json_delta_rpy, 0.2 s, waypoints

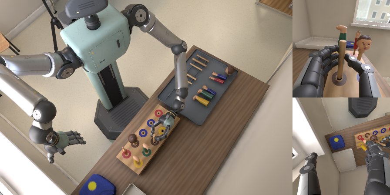R 431 -441 462, 0 0 -100, 0 100 0, 126, tips 0 -75 145, 23 74 147, 0 74 147, -23 74 147. L 556 -63 133, 22 -98 -2, -98 -22 1, 12, tips 0 16 145, 23 -14 147, 0 -14 147, -23 -14 146. Base. Camera 882 -292 1454, -37 24 -90, 64 76 -6

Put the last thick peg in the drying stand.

{"right": {"rotation": {"roll": -0.1, "pitch": 0.0, "yaw": 0.0}, "index": {"index_x": 0.0, "index_y": -0.1, "index_z": 0.0}, "middle": {"middle_x": 0.0, "middle_y": -0.1, "middle_z": 0.0}, "ring": {"ring_x": 0.0, "ring_y": -0.1, "ring_z": 0.0}}, "left": {"position": {"x": 1.1, "y": 0.0, "z": -5.5}, "grip": 0.00, "thumb": {"thumb_x": 0.0, "thumb_y": -9.8, "thumb_z": -3.7}, "index": {"index_x": 0.0, "index_y": 4.9, "index_z": -1.8}, "middle": {"middle_x": 0.0, "middle_y": 5.1, "middle_z": -2.0}, "ring": {"ring_x": 0.0, "ring_y": 4.7, "ring_z": -1.8}}, "base": {"forward": 0.1, "left": -0.2, "turn_left": 0.0}}
